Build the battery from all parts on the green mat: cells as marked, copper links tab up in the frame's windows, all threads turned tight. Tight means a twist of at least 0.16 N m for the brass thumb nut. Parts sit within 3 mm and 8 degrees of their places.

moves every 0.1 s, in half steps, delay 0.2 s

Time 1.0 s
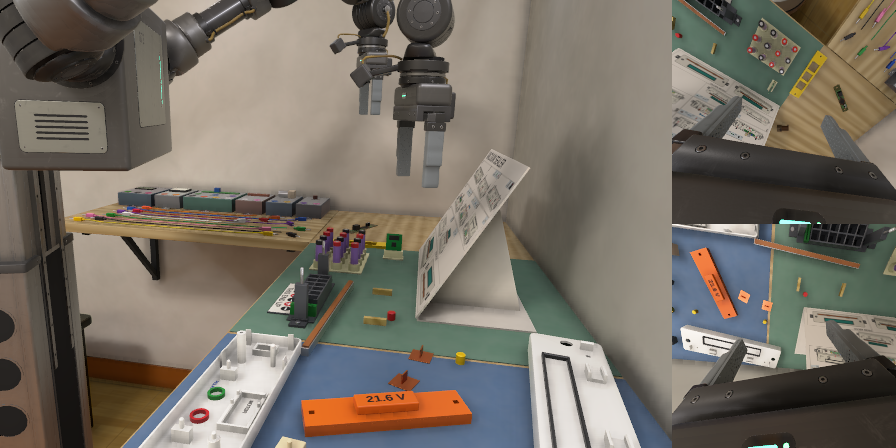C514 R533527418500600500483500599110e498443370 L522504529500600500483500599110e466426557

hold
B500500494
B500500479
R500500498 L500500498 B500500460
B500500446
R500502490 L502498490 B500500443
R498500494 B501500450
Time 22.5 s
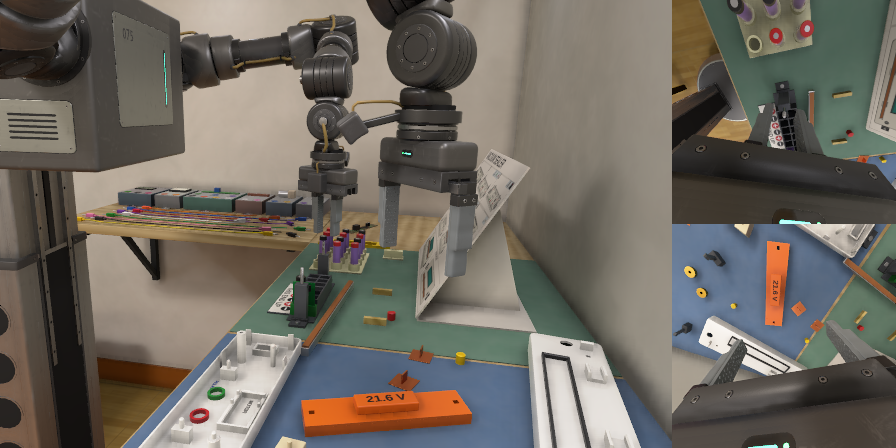C514 R528543376500600500452500588110e479450347 L501562479500600500581500441030e501465530

L530512609500536500500
L526522601502534500500
L521530577502526500500
L512534548502516500500
L507528520500508500500
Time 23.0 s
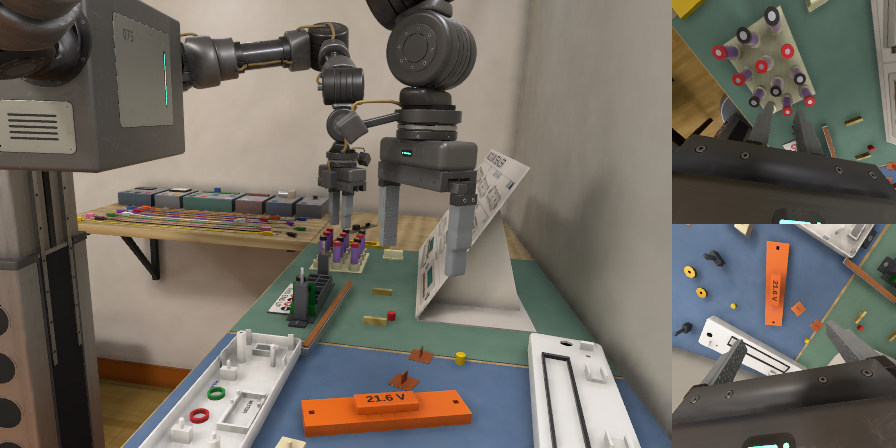C514 R528543376500600500452500588110e479450347 L508565505500600500561500421030e497464554

L502516506500502500500
hold
hold
hold
L498510500
L500520500
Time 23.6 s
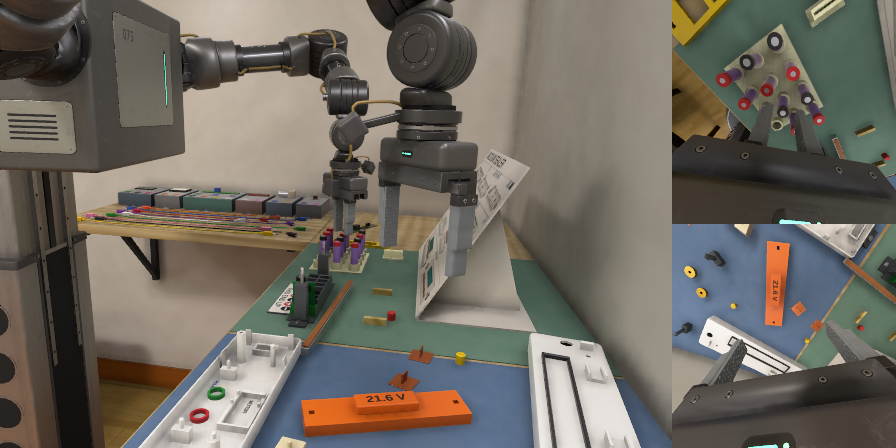C514 R528543376500600500452500588110e479450347 L509570509500600500557500418030e496468559

L498530500
L500528500
L500522500
L500514500500500500482
hold
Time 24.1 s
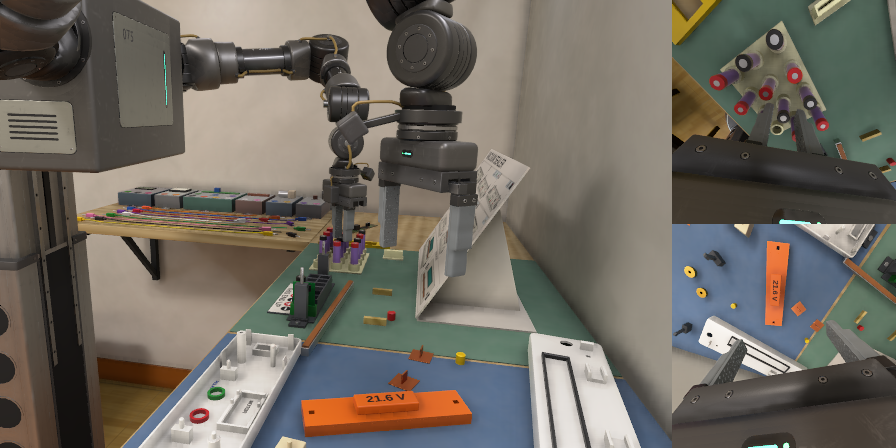C514 R528543376500600500452500588110e479450347 L509575509500600500557500418030e497472558

L500504500
hold
hold
hold
L500502500500500500495
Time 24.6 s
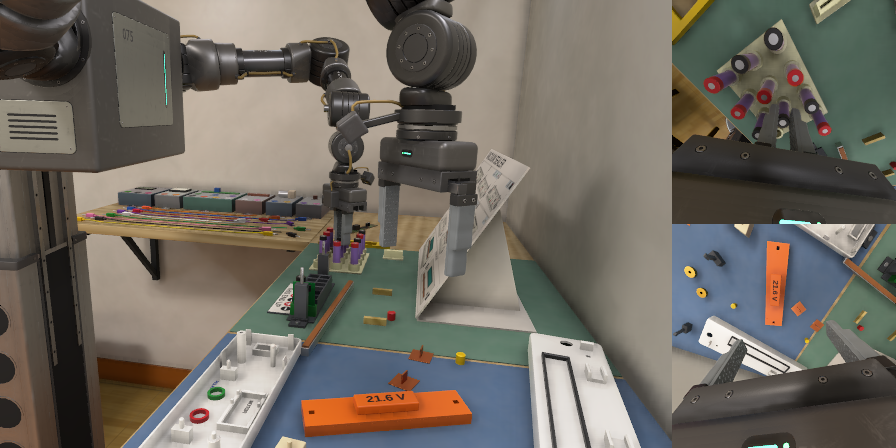C514 R528543376500600500452500588110e479450347 L509576509500600500557500418016e497473558

L500502500500500500504
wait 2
L500484500e498482502
L500464498e496466502
L500434494e492446502
L495416486e490438498
L493406464e493432480
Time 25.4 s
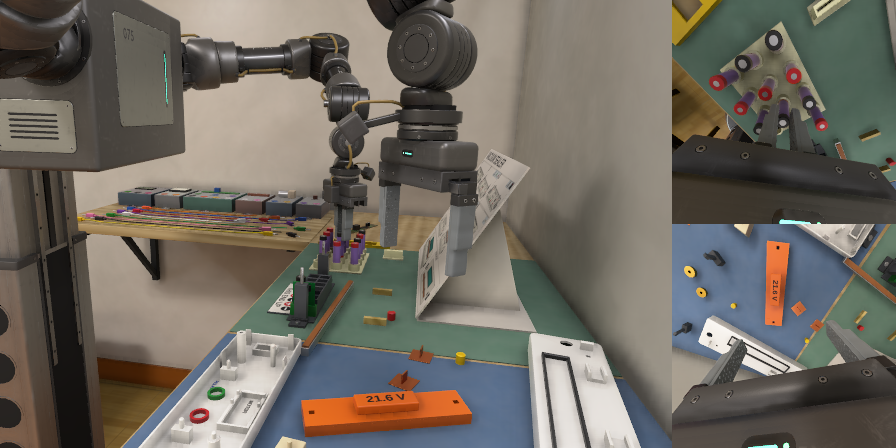C514 R528543376500600500452500588110e479450347 L509572509500600500557500418016e497470558

L488408440500500500500
L485430413
L482454395
L479478381
L479490379e515492385
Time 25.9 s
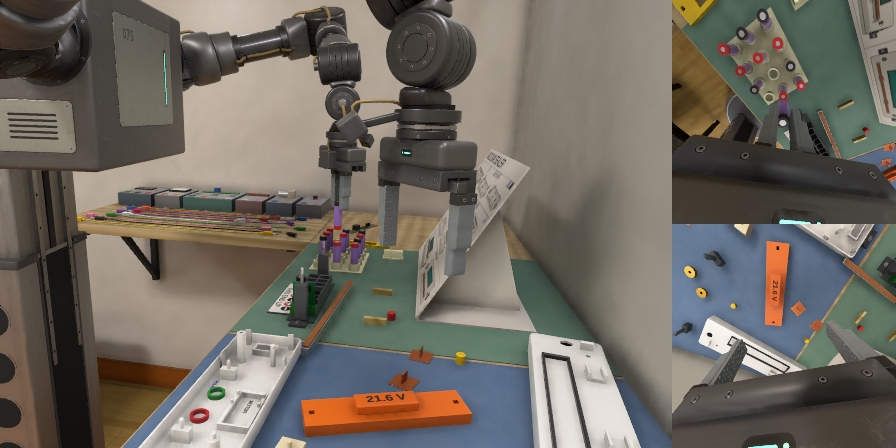C514 R528543376500600500452500588110e479450347 L506552494500600500557500418016e497455547

L479500379
L479500381
L477502379
L477506379
L479520381
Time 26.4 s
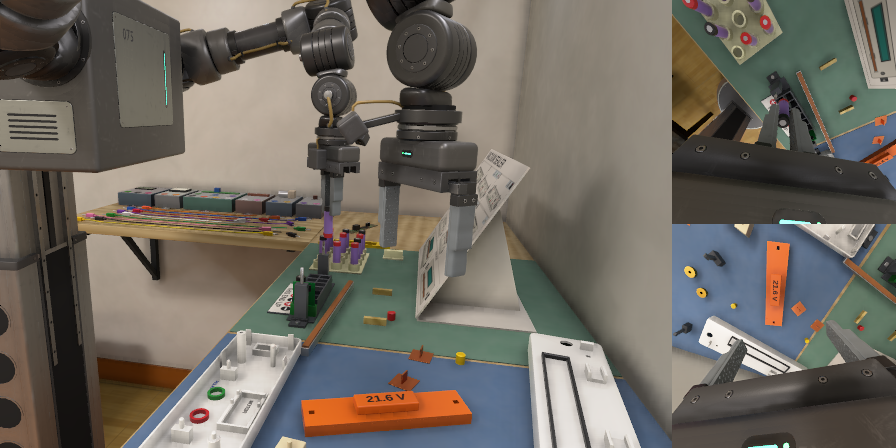C514 R528543376500600500452500588110e479450347 L502551468500600501557501418016e499454525

L482536389e486530388
L485560413
L490574438
L495570466
L497552486
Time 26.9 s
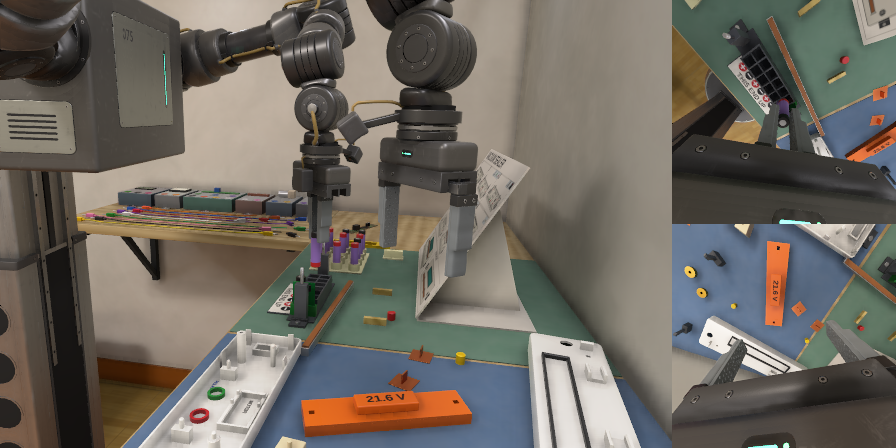C514 R528543376500600500452500588110e479450347 L497559443500600501557501418016e497461499

L500526498
L500510502
hold
hold
hold
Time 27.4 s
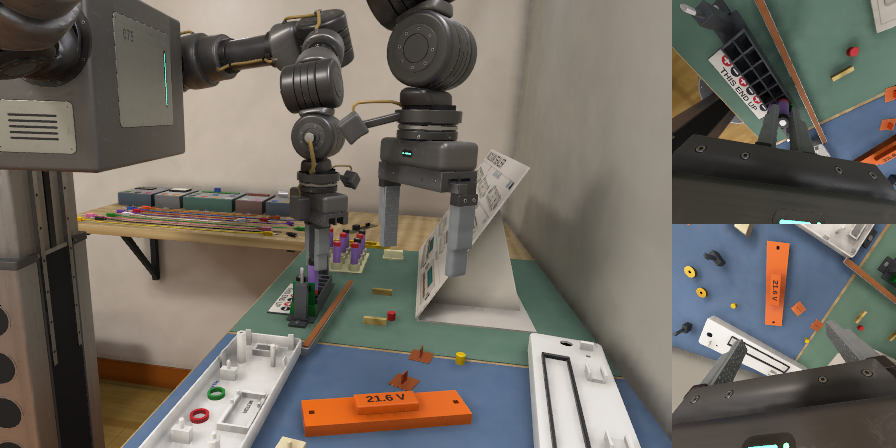C514 R528543376500600500452500588110e479450347 L497568440500600500557500418016e497469494

L500504502
L498510502502500502500
L498516502
L498520500
L502526500
L500532500
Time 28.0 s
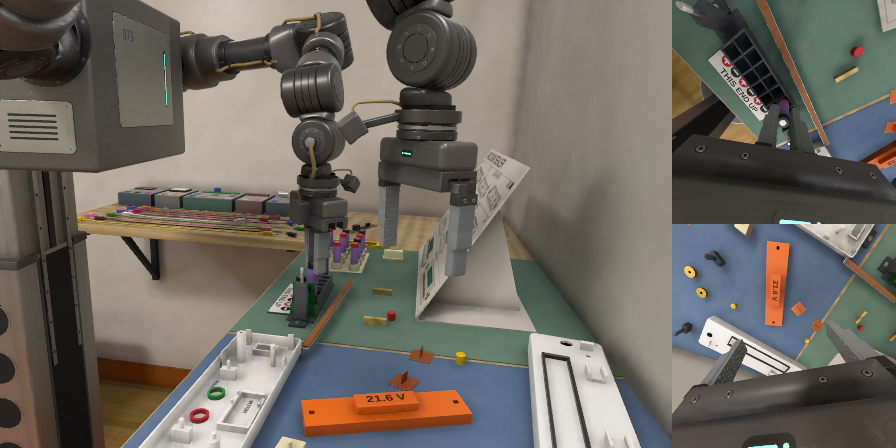C514 R528543376500600500452500588110e479450347 L497570440499600501557501418016e497471493

L500528500
L498520500
L500508500
hold
hold
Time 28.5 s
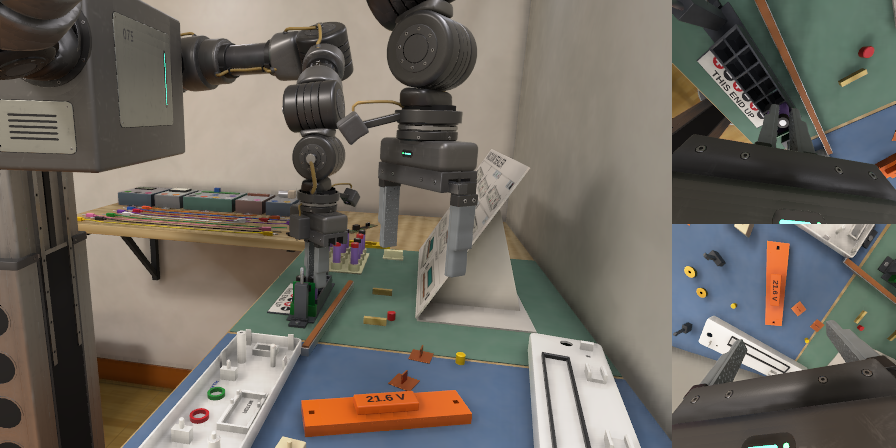C514 R528543376500600500452500588110e479450347 L497576440499600501557501418016e497475492

L500500500500500500510
L500500500500500500505
hold
hold
L500490500
L500476500
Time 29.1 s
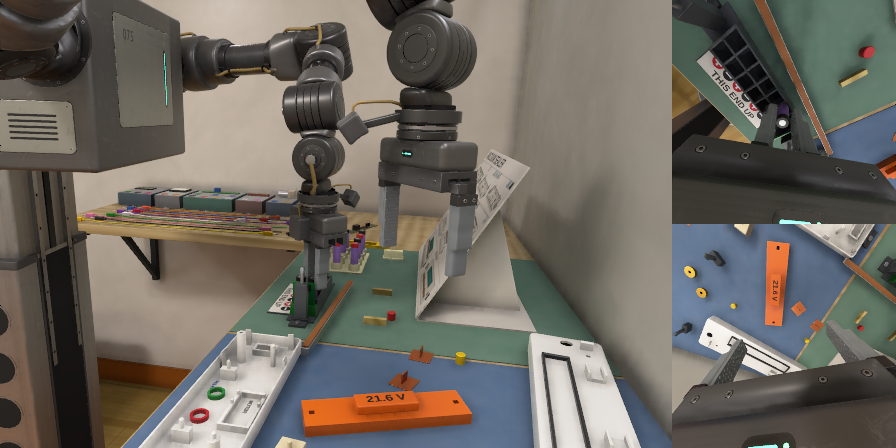C514 R528543376500600500452500588110e479450347 L497576440499600501557501418021e497476492

L502454512500496500500
L503438530498488498500
L508438560498478498500e515450567
L513454588498468498500e518460589
L518474609500460500509
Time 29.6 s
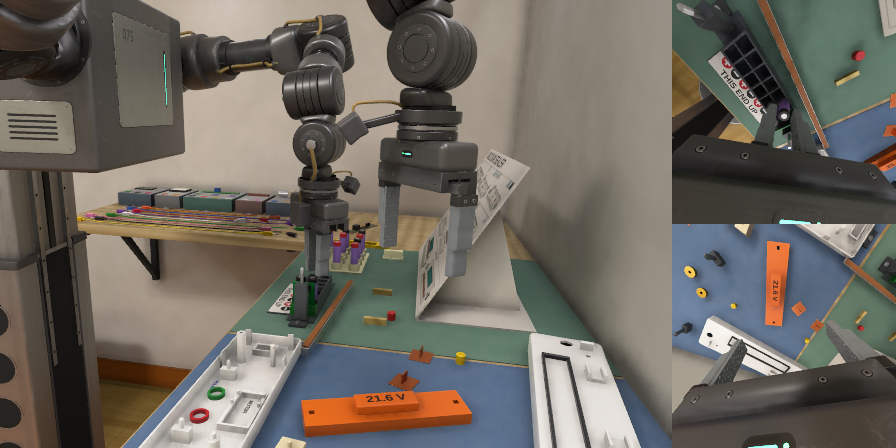C514 R528543376500600500452500588110e479450347 L497569442500600501560501420021e498470496

L519488615500456500500
L517494617500454502500
L517498615500454500500
L517502617500456500500
L517506617500456500500e490498610
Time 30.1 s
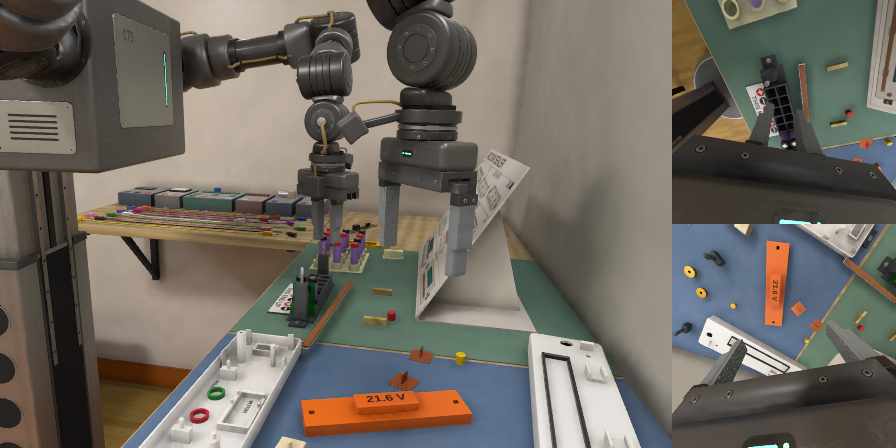C514 R528543376500600500452500588110e479450347 L501562469500600500584500445030e502465526

L516514613502458502500e488504605
L516522601502460502500e486512593
L513530580500470500500
L506536548500482500500
L503528522500492500500
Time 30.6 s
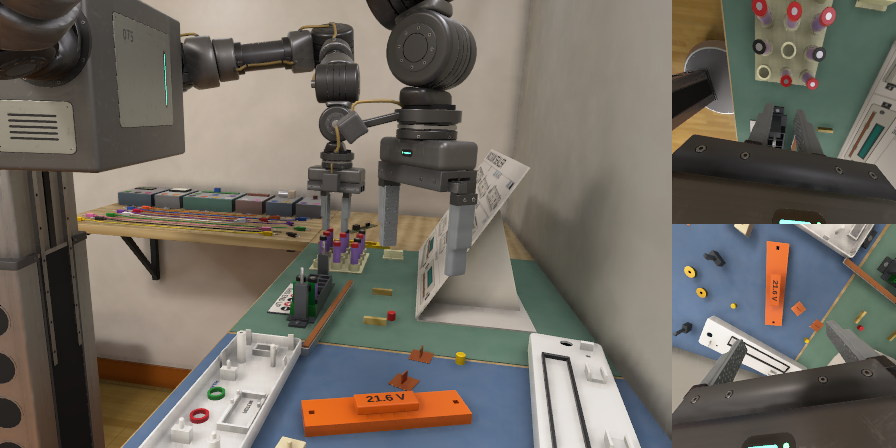C514 R528543376500600500452500588110e479450347 L505565494500600500597500477030e499468549

hold
hold
hold
hold
L500510500
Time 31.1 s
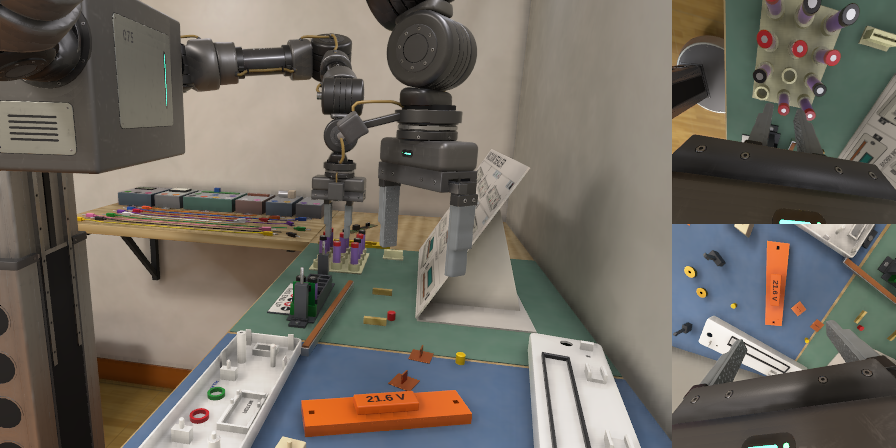C514 R528543376500600500452500588110e479450347 L506569499500600500598500483030e499471552

L500520500
L500530498
L500530498
L500524500
L500514500500500498482
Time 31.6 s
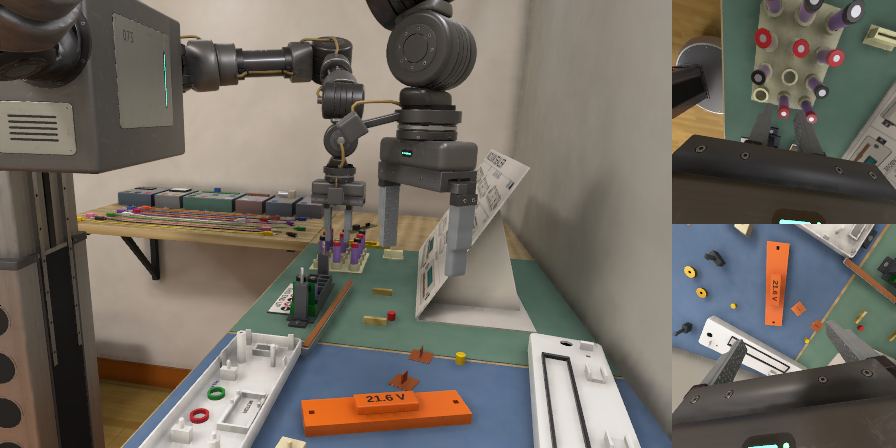C514 R528543376500600500452500588110e479450347 L506573499500600500598500482030e499474551

hold
hold
L500502500
hold
hold
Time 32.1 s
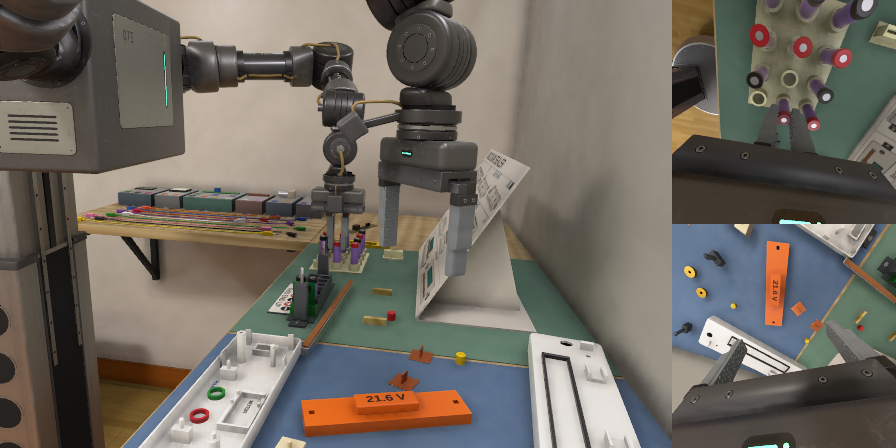C514 R528543376500600500452500588110e479450347 L506576499501600500598499482016e499476551

L500502500500500500494
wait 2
L500484500
L500466500
L498438496
L496420490e494438494
L491408470e495428476
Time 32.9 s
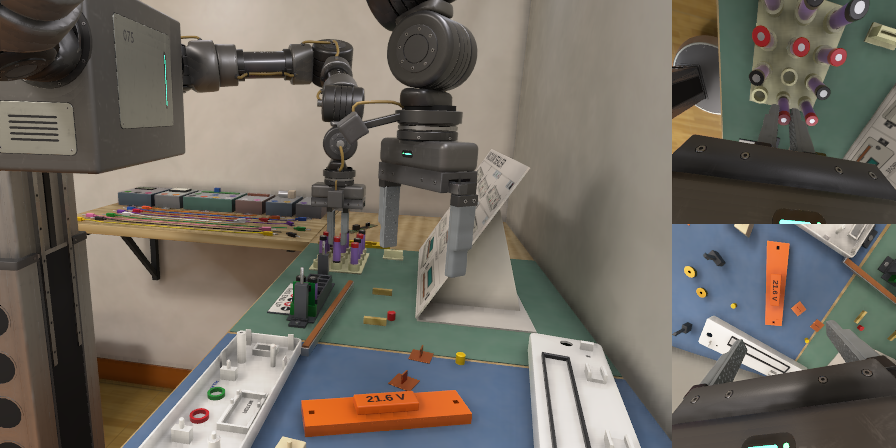C514 R528543376500600500452500588110e479450347 L506572499501600500598499482016e499474551

L486408447
L477428421
L474448401
L470474389500500502500
L470490387e508492390
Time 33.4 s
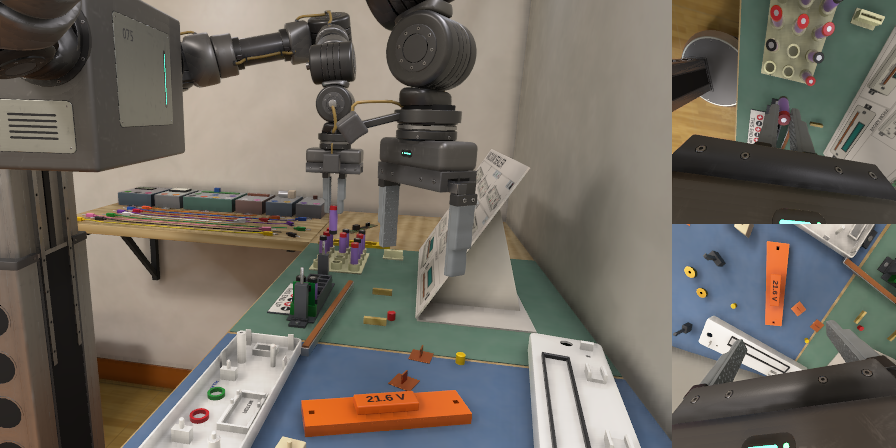C514 R528543376500600500452500588110e479450347 L503553488501600500598499482016e498460545

L467500385
L468506387
L468522389
L472538397
L479560419
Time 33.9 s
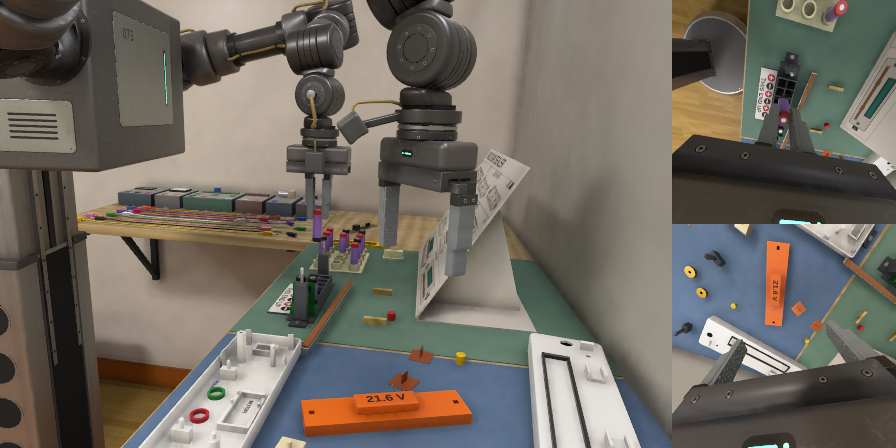C514 R528543376500600500452500588110e479450347 L495552458500600500598500482016e500459514

L486572445
L491568470
L496550488e497532476
L498526498
hold
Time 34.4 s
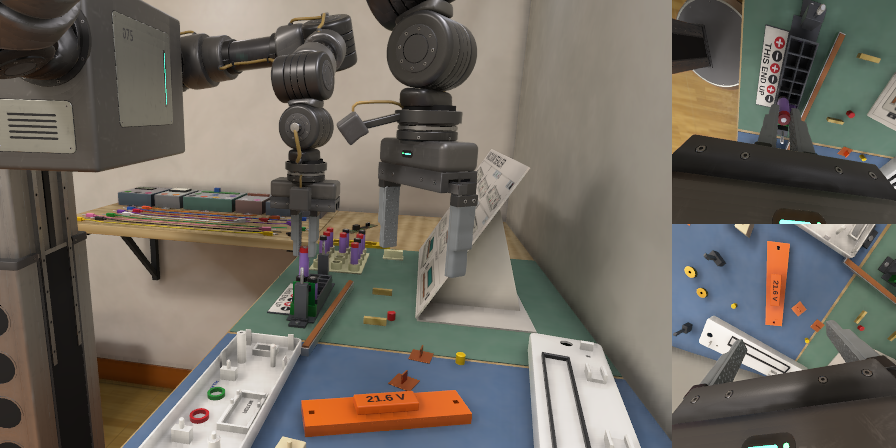C514 R528543376500600500452500588110e479450347 L491566445500600500598500482016e499471500

hold
hold
L500506502500500498500
L500512500
L500516500500500498500
L500518500500500498500
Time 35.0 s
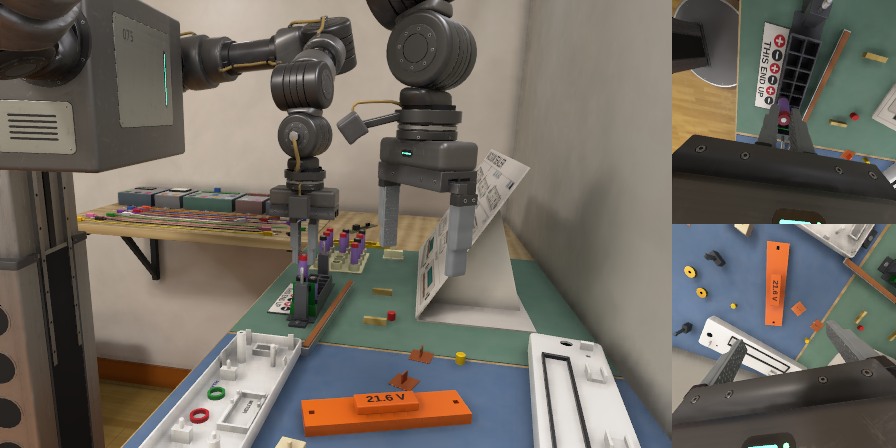C514 R528543376500600500452500588110e479450347 L491568446501600500598499482016e499472499

L500526502
L500532500
L500528500
L500520500
hold
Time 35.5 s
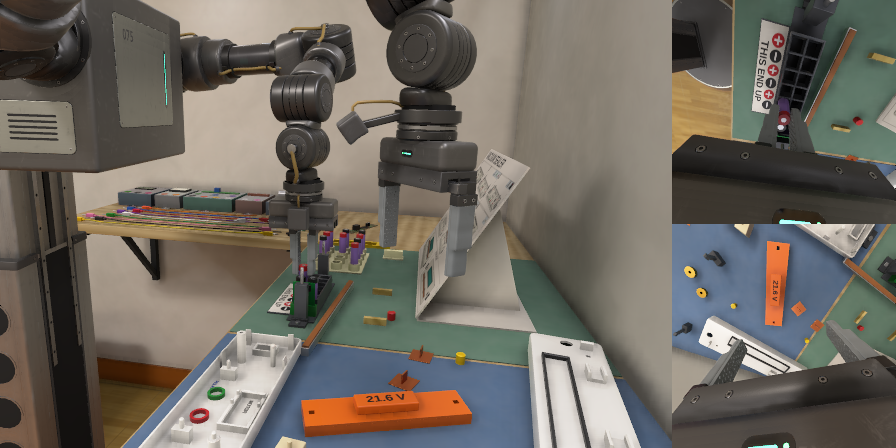C514 R528543376500600500452500588110e479450347 L492574446502600500598498482016e499476498

hold
hold
L500500500500500500510
L500500500500500500505
hold
hold
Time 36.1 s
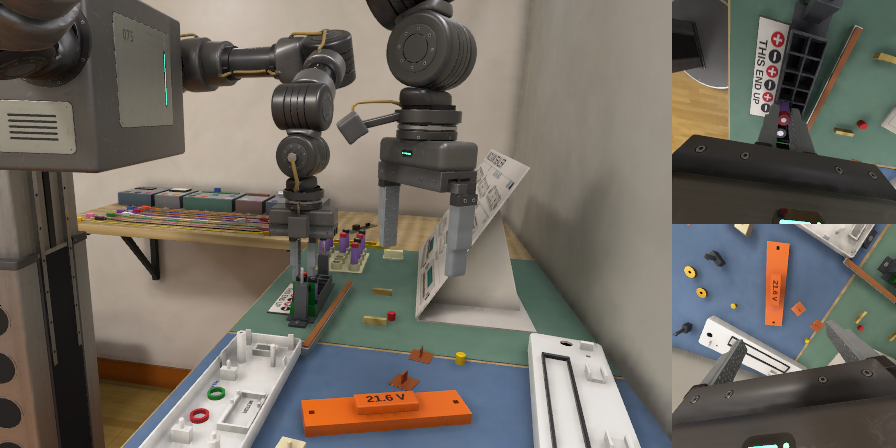C514 R528543376500600500452500588110e479450347 L492576446502600500598498482016e499477498

L498492500
L498476500
L504456510500504500500
L513440526500510502500
L524438551500522504500
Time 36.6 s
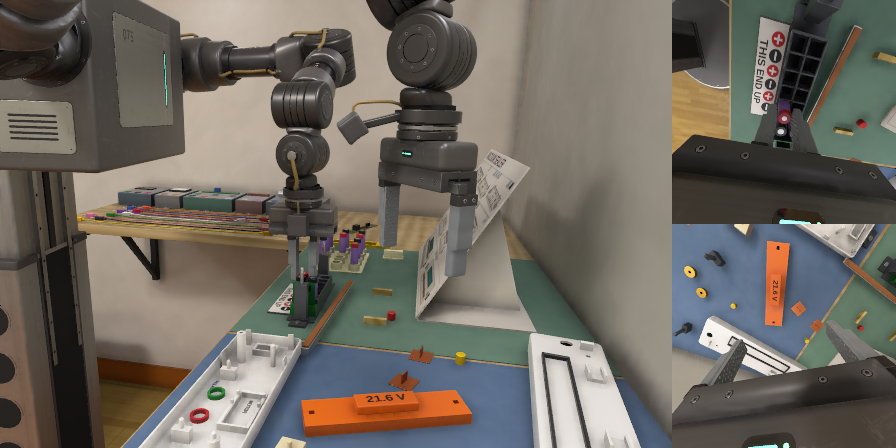C514 R528543376500600500452500588110e479450347 L491573446502600500598498482021e499475499

L537452577500532502500
L546472596500540502509e510458594
L550488604500544502500
L550494604502546502500
L550498604502546500500
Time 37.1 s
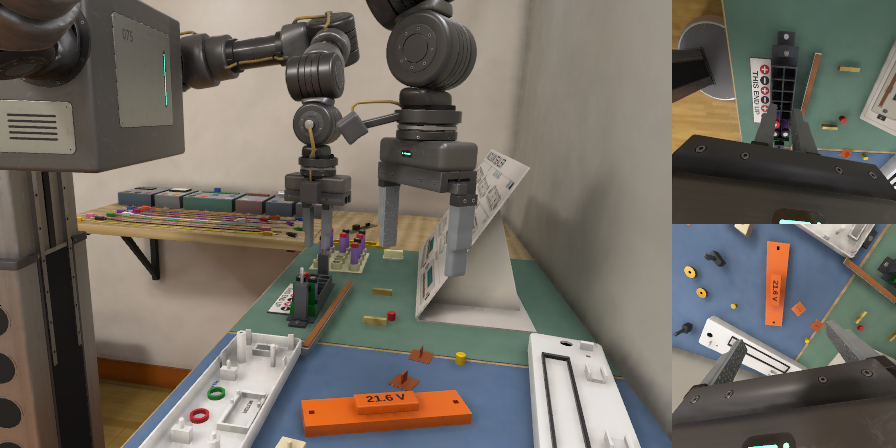C514 R528543376500600500452500588110e479450347 L499563461500600500592500461021e501464517

L552500604500546500500
L550506604500546500500
L548512598500542500500e491496574
L544522590500538500500e490500562
L535530569500530500500
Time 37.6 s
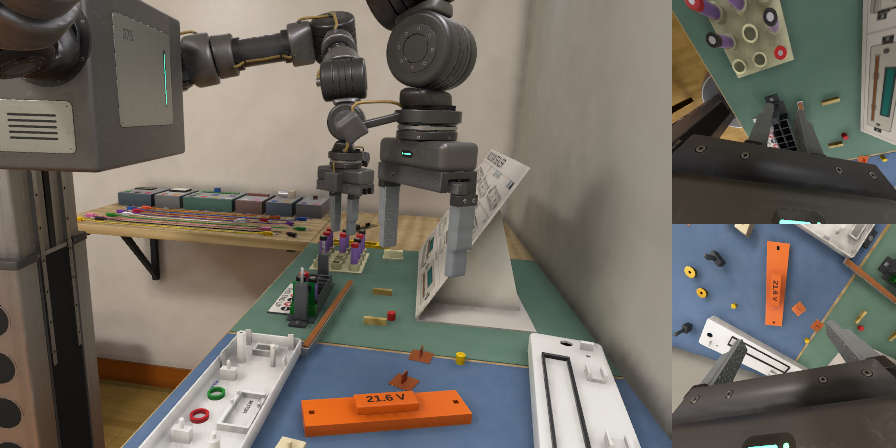C514 R528543376500600500452500588110e479450347 L511563485500600500571500430030e500462539

L520534541500520500500
L509526518
L502514506
hold
hold
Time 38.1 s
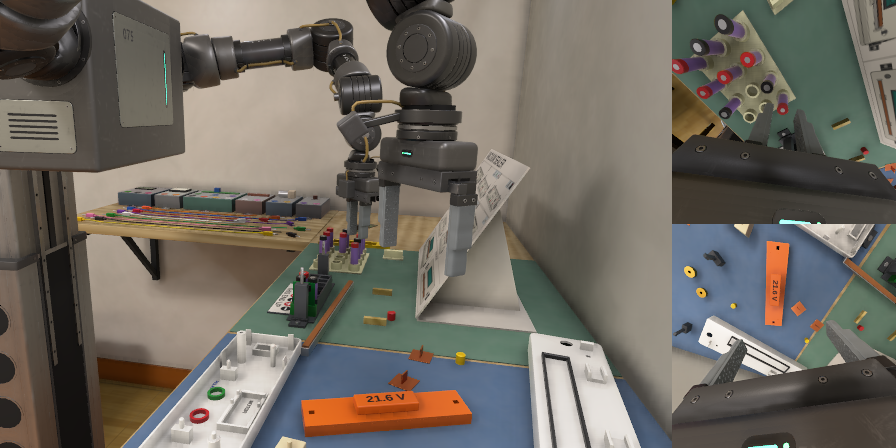C514 R528543376500600500452500588110e479450347 L517569497499600500557500418030e500465545

hold
L500510500
L500520500
L500530500
L500528500500500498500
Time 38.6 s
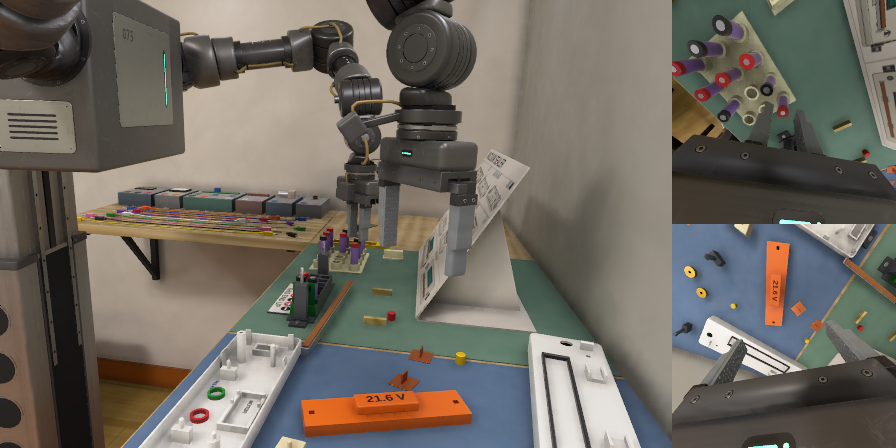C514 R528543376500600500452500588110e479450347 L517570497500600500557500418030e500465545

L500522502
L500512502500500498482
L500506500500500500500
L500504500
hold
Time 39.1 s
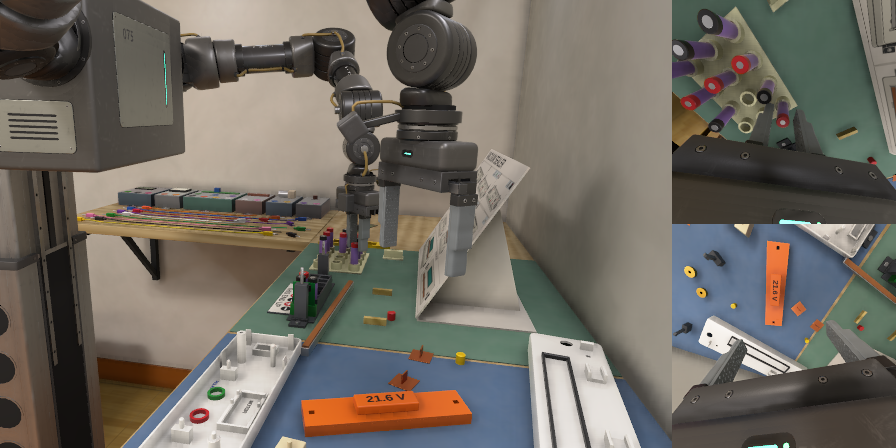C514 R528543376500600500452500588110e479450347 L517576498501600500557500418016e500470544

hold
L498502500500500500494
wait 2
L500486500
L498466498
L496440490
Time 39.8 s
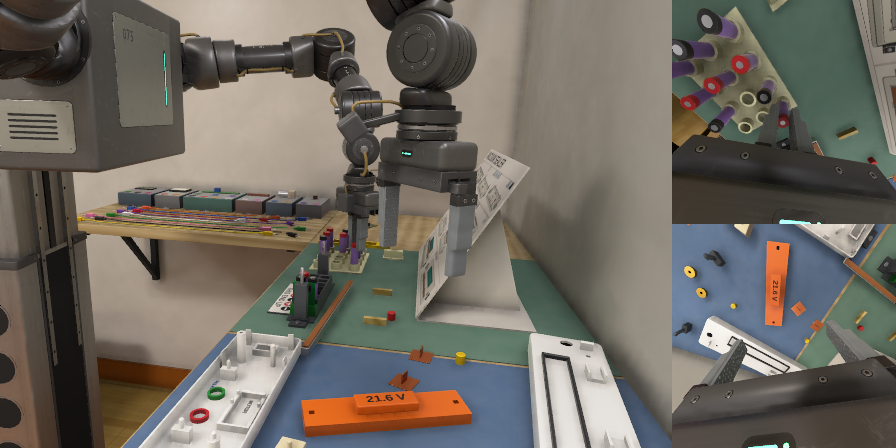C514 R528543376500600500452500588110e479450347 L517576497501600500557500418015e500470544

L489424476
L480428447e496448460
L471442417e501458434
L462466397e505474412
L460480388
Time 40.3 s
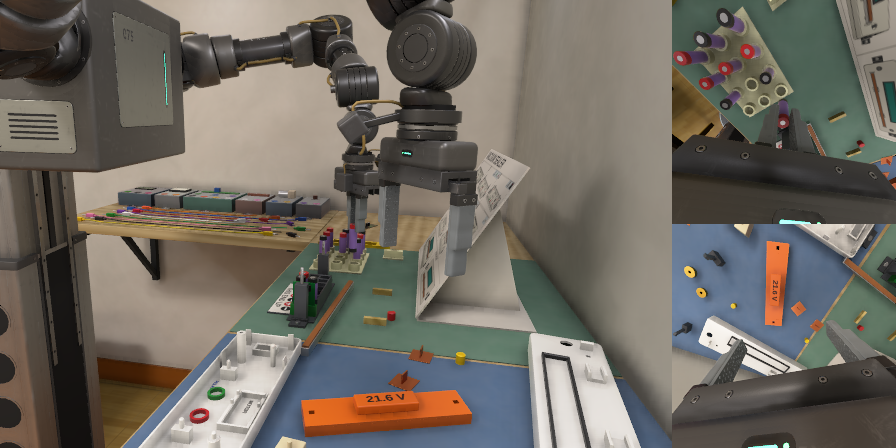C514 R528543376500600499452500588110e479450347 L515563493501600500557499418015e499461543

L457494386
L460498388
L458506388
L460512390
L462526399
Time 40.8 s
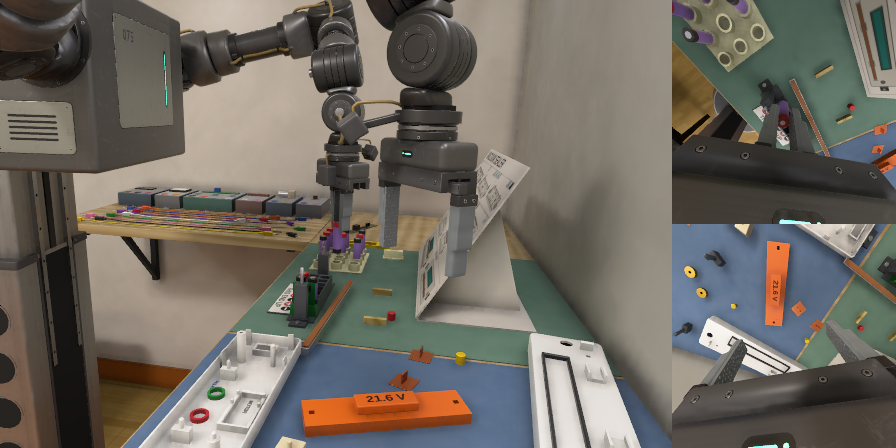C514 R528543376500600500452500588110e479450347 L506558468500600500557500418015e500458521

L469538415e489532414
L480544445
L491538472
L496524492
hold
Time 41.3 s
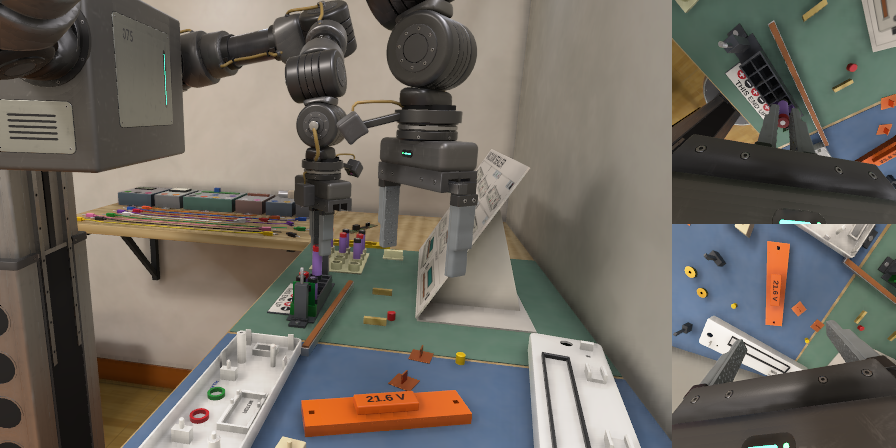C514 R528543376500600500452500588110e479450347 L498565446500600501557500418015e498465499

hold
L500500500
L500500500
L500502502
L500508502
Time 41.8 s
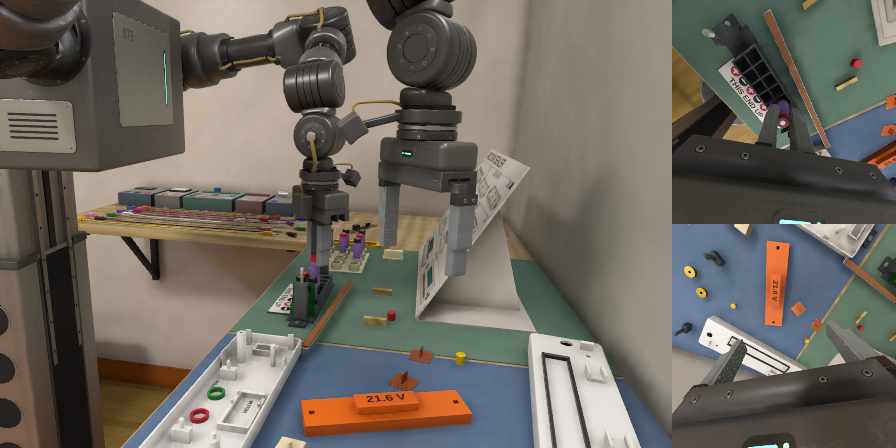C514 R528543376500600500452500588110e479450347 L498568445500600500557500418015e498467498

L500514502
L500518500
L500522500
L500528500
L500530500
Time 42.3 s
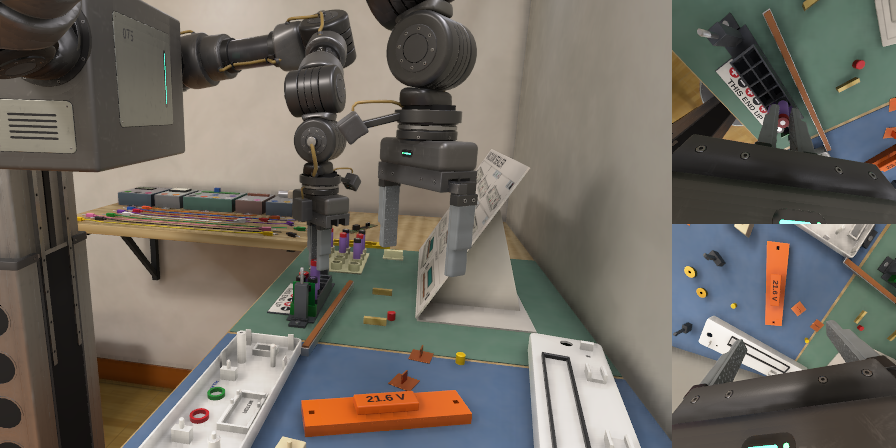C514 R528543376500600500452500588110e479450347 L498570445500600500557500418015e498469498

L500524500
L500514500
hold
hold
L500500502500500500510
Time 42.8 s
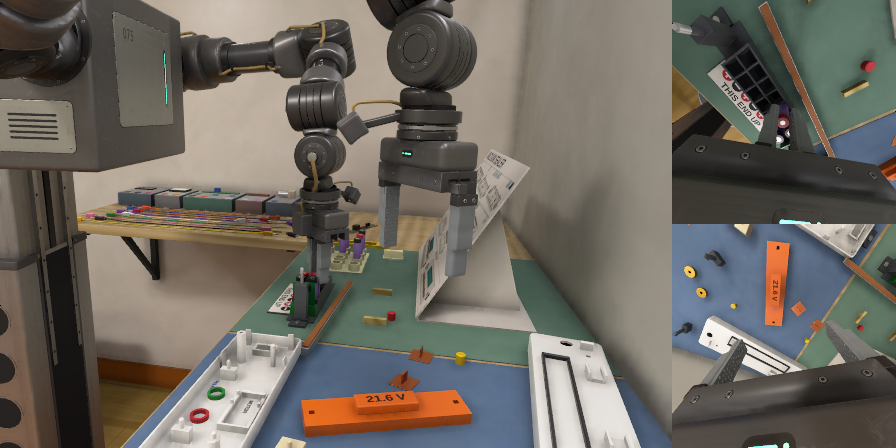C514 R528543376500600500452500588110e479450347 L498576445500600500557500418016e498474497

L500500502500500500505
hold
hold
L500500500
hold
L500498500
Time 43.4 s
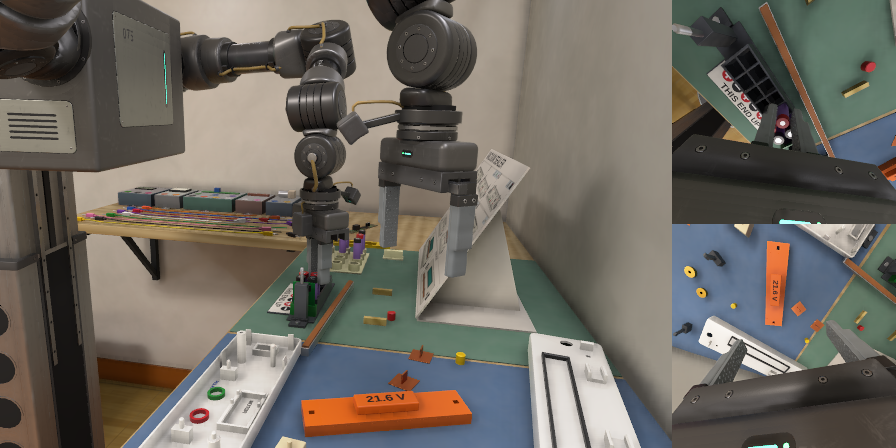C514 R528543376500600500452500588110e479450347 L498576445500600500557500418020e498474497

L500482500
L498462504
L499442526500492500500
L498436554500482500500
L501446588500470500500e511454586
L500466610500462502509e512466606
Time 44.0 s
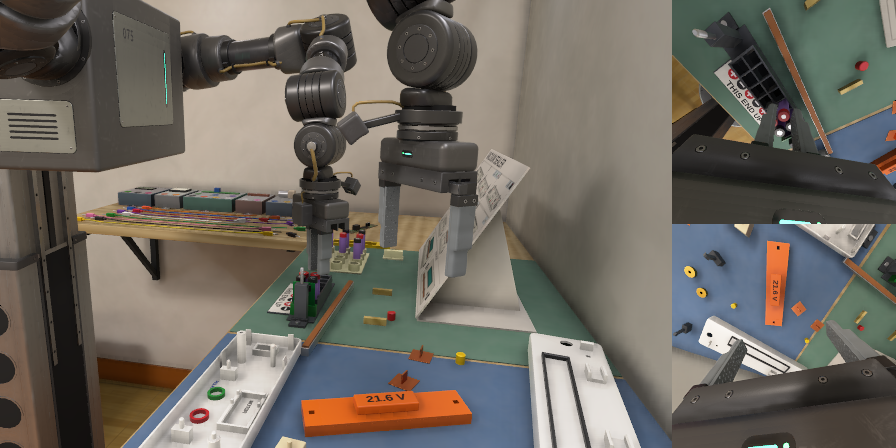C514 R528543376500600500452500588110e479450347 L498568448501600500560500420020e499467503

L501484624500456502500
L499494626500456502500
L499498626500456500500
L499500626500456500500
L499502626500456500500e483498621
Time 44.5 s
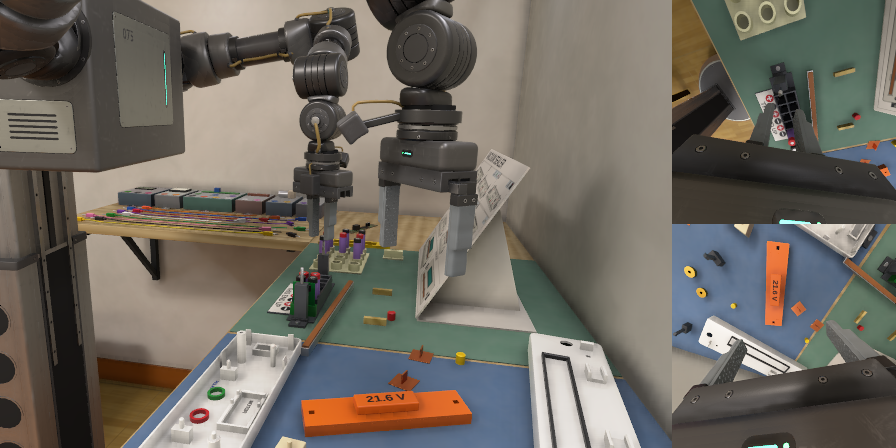C514 R528543376500600500452500588110e479450347 L498562471500600500580500440029e501463524

L499508624502458500500
L501516618502460500500
L500526604502464502500
L501534570500476500500
L500536540500486500500
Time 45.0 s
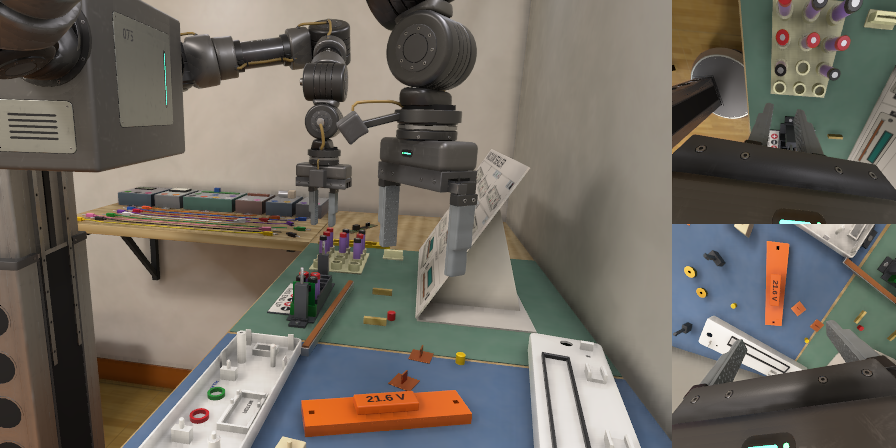C514 R528543376500600500452500588110e479450347 L498564503500600500597500474029e496465558

L499524514
L500510504
hold
hold
hold
